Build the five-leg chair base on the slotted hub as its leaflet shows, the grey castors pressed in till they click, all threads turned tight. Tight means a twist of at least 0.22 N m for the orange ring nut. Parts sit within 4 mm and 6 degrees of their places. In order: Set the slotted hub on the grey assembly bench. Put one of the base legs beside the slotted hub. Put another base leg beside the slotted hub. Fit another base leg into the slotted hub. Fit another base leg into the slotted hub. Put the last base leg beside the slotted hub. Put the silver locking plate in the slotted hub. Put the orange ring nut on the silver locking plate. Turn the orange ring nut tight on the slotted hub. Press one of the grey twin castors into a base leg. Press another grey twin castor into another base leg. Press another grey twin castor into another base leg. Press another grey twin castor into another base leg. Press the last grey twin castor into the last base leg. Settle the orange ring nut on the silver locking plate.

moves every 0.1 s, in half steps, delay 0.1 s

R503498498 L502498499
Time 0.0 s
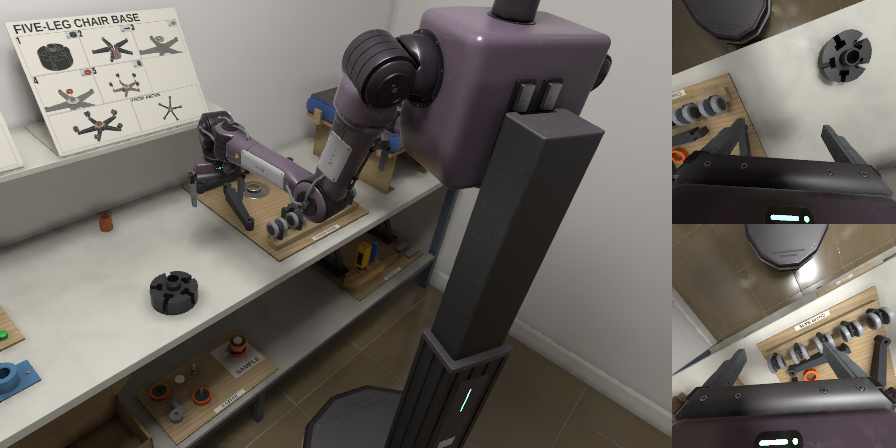C536 R541684579500600500409500458110e606635516 L442690527500600500409500458110e508637465

R509500495500504500500
R520500490501510502500
R538502478503520500500
R558506464504532499500
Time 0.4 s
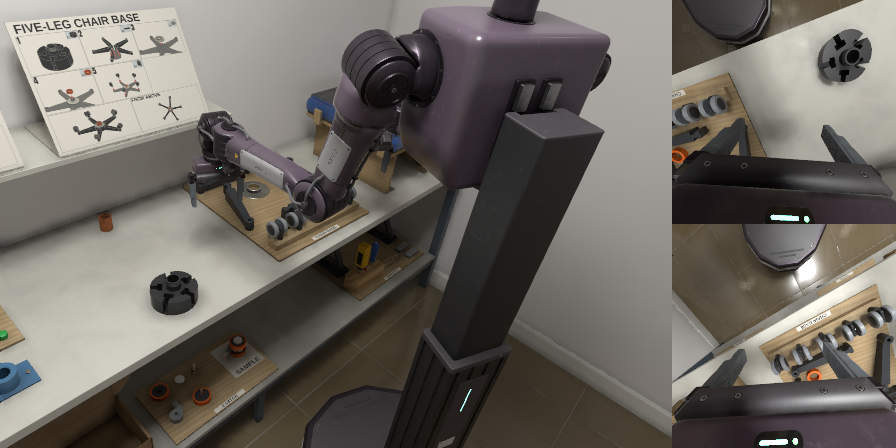C536 R543684577500600501407500463110e608636514 L441690527500600500409500458110e507636465

R578508454504544499500
R590508447503550500500
R596508445501550502500
R596508445500550500500
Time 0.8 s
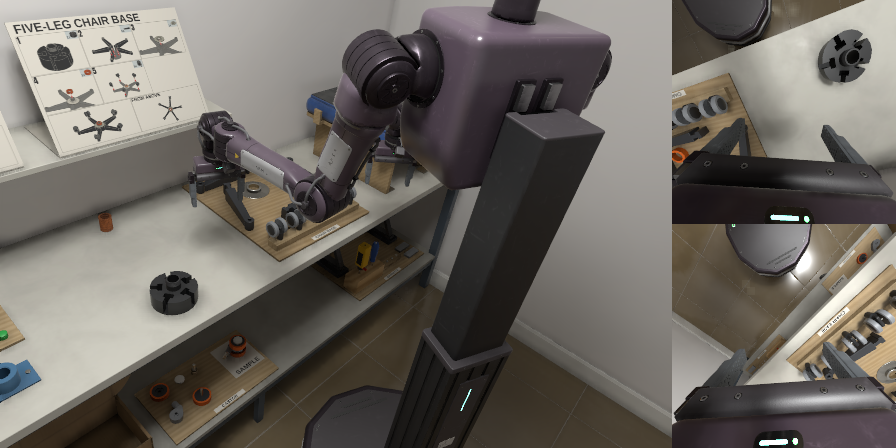C536 R561686567500600503400501496110e623639504 L442690527500600500409500458110e507636465

R596506445497548500500
R595504446497548500500
R595504446498548501500
R596504445498546501500
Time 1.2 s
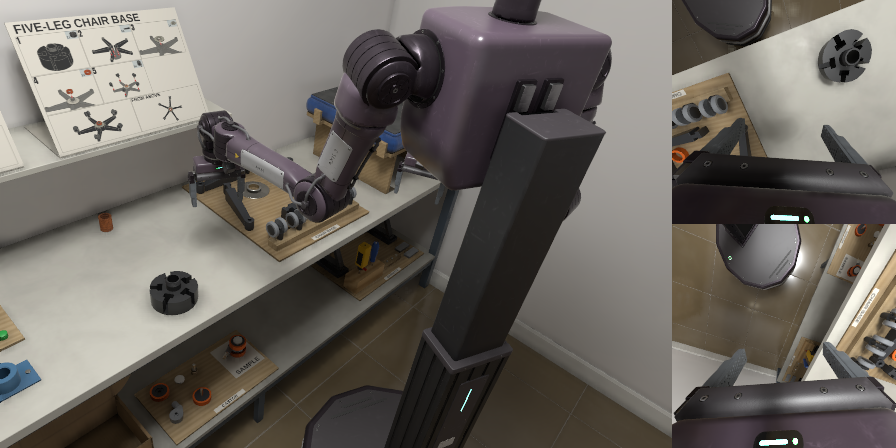C536 R582687555501600502406500534110e640638490 L442690527500600500409500458110e507636465

R595504443497546500500 L503498498
R592504446497546500500
R581504454500540500500
R568504460500534500500
